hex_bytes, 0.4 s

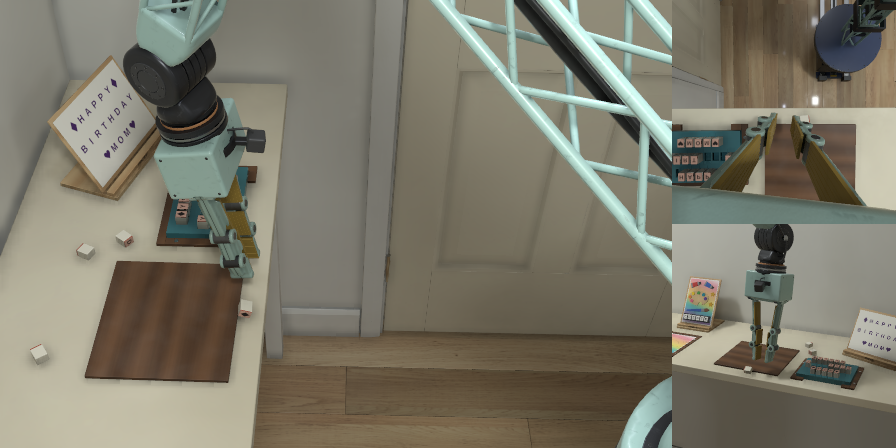R -127 961 916, 20 98 -3, -16 0 -99, 29. Base. Camera 1035, 1 70 71, 100 -1 0

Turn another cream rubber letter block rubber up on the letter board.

8D49FD85D8AD86D510D5C800800800
